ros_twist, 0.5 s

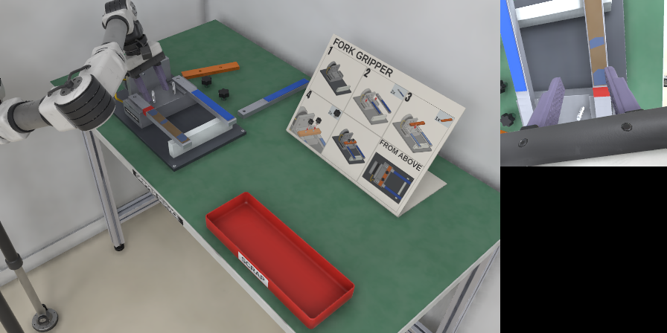R 658 41 135, 22 -25 -94, -92 -38 -11, 50. Base. Camera 438 -1140 949, 28 68 -68, 92 -38 0

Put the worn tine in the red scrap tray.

twist: {linear: {x: -0.016, y: -0.018, z: -0.049}, angular: {x: -0.23, y: 0.09, z: -0.16}}
gripper: {position: 0.050}
cmd_vel: {linear: {x: 0.000, y: 0.000}, angular: {z: 0.000}}
